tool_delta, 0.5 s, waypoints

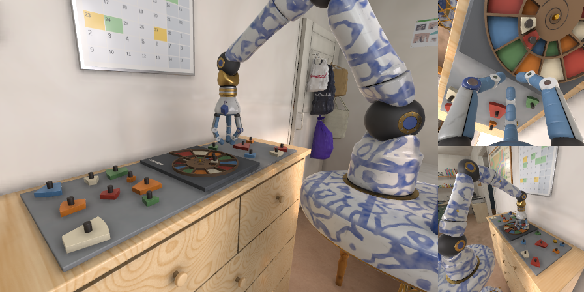R 32 185 751, 1 100 -1, -78 1 62, 23, tips 0 -20 147, 17 10 146, -18 10 146. Base. Camera 266, 0 27 96, 100 -2 0

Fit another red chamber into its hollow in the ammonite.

R372531501499500415499t500501500i500500500m500500500 B500500500
